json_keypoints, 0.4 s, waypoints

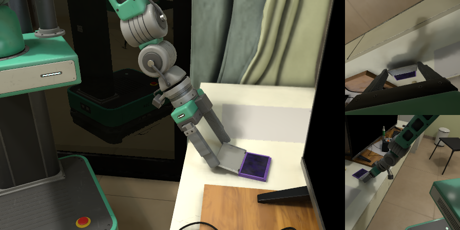R 472 431 31, 43 39 -81, -68 74 0, 96. Camera 1062 22 500, -80 39 -47, 44 90 -1
{"arm": {"points": [420.2, 383.5, 127.9, 511.4, 388.0, 30.8, 433.0, 473.5, 30.4]}}

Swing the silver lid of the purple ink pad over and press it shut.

{"arm": {"points": [457.0, 416.7, 165.9, 518.1, 397.0, 50.3, 443.0, 478.8, 50.0]}}
